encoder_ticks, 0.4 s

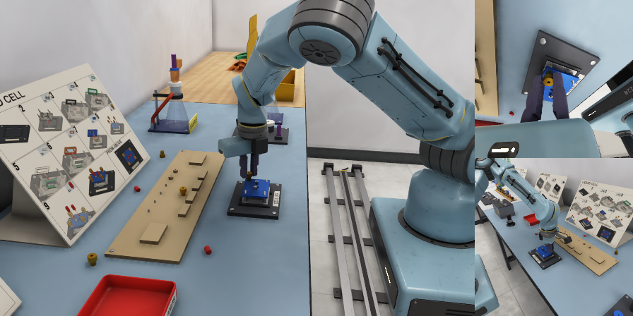R joints -39 53 -72 123 45 67 146, 466 -75 58, 0 -1 -100, -81 -58 0, 15. Torso joints 462. Base. Camera 382 765 459, 13 -91 -40, -99 -14 1
1602,2646,1228,3451,2564,2809,3707,15,462,0,0,2048

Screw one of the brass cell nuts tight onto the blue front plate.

1601,2647,1231,3450,2565,2808,3704,30,462,0,0,2048
